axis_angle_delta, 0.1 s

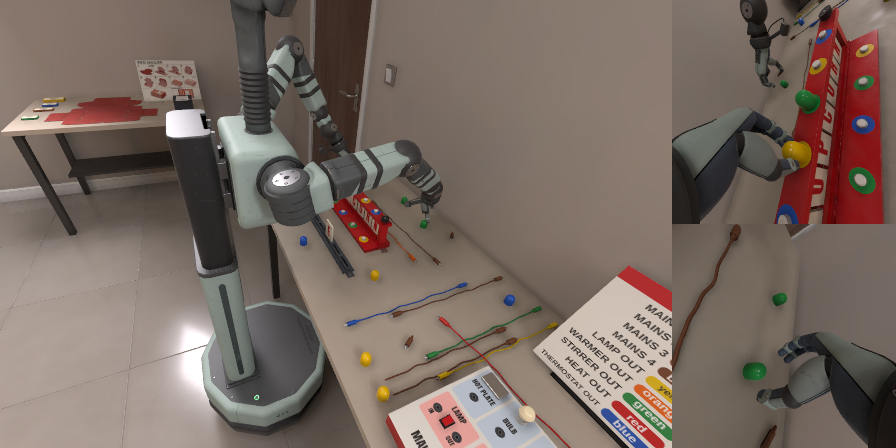R 662 -29 57, 24 -14 -96, 50 87 0, 53, tips 13 6 104, 20 72 105, 5 72 105, -8 34 55. L 441 220 130, 1 -2 -100, -76 65 -2, 17, tips 5 -21 104, 15 -50 105, 5 -50 104, -8 -37 46. Base. Camera -93 -755 714, 36 72 -60, 91 -40 7

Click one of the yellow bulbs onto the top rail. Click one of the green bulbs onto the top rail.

right position: 0.2 0.1 -0.1; rotation: -0.60 0.80 -0.09 0.1; thumb: 0.0 -0.1 0.0; index: 0.0 -0.1 0.0; middle: 0.0 0.0 0.0; ring: 0.0 0.0 0.0
left position: 0.0 0.2 0.0; rotation: -0.04 1.00 0.00 1.0; gripper: 0.2; thumb: 0.1 0.0 0.0; index: -0.1 0.0 0.0; middle: 0.0 0.1 0.0; ring: 0.0 0.0 0.0
base: 0.0 0.0 0.0
